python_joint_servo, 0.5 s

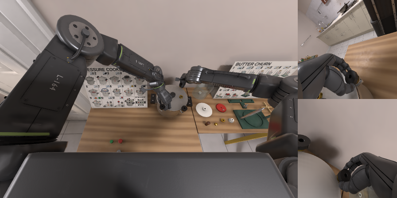R joints 81 51 -103 104 41 -60 81, 558 -226 164, -2 1 -100, 99 -15 -2, 25, tips 12 21 104, 20 59 105, 5 58 104, -8 34 49, -18 33 44. L joints 104 -2 -137 85 -10 42 74, 394 -84 167, 0 -1 -100, 71 70 -1, 24, tips 9 -21 104, 20 -59 105, 5 -56 104, -9 -35 47, -18 -35 43. Torso joints 874. Base. Head 0 58. Camera 126 -3 679, 53 0 -85, 0 -100 0
right.servo_j([1.408, 0.896, -1.806, 1.822, 0.712, -1.048, 1.406])
right.gripper.move(0.025)
right.move_thumb(0.012, 0.021, 0.104)
right.move_index(0.020, 0.059, 0.105)
right.move_middle(0.005, 0.058, 0.104)
right.move_ring(-0.008, 0.034, 0.049)
right.move_little(-0.018, 0.033, 0.044)
left.servo_j([1.817, -0.041, -2.392, 1.487, -0.178, 0.728, 1.295])
left.gripper.move(0.024)
left.move_thumb(0.009, -0.021, 0.104)
left.move_index(0.020, -0.059, 0.105)
left.move_middle(0.005, -0.056, 0.104)
left.move_ring(-0.009, -0.035, 0.047)
left.move_little(-0.018, -0.035, 0.043)
torso.move(0.874)
base.move(0.000, 0.000, 0.000)
head.move(-0.001, 1.012)

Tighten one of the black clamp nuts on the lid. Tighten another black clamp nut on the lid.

right.servo_j([1.422, 0.757, -1.818, 1.775, 0.723, -1.391, 1.855])
right.gripper.move(0.011)
right.move_thumb(0.014, 0.026, 0.103)
right.move_index(0.019, 0.055, 0.105)
right.move_middle(0.006, 0.057, 0.105)
right.move_ring(-0.009, 0.036, 0.047)
right.move_little(-0.018, 0.034, 0.043)
left.servo_j([1.672, -0.065, -2.213, 1.286, -0.517, 1.127, 1.176])
left.gripper.move(0.010)
left.move_thumb(0.014, -0.026, 0.103)
left.move_index(0.019, -0.055, 0.104)
left.move_middle(0.005, -0.054, 0.103)
left.move_ring(-0.009, -0.036, 0.047)
left.move_little(-0.018, -0.035, 0.042)
